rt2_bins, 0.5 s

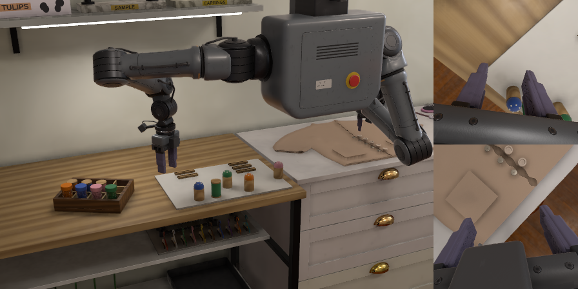R 307 -471 149, 36 -31 -88, -64 -77 0, 94. L 336 372 125, 0 1 -100, 57 -82 0, 50. Camera -1267 833 812, 87 -35 -35, -38 -92 -2

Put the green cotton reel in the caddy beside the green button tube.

0 128 128 128 128 128 128 0 92 41 125 128 128 156 120
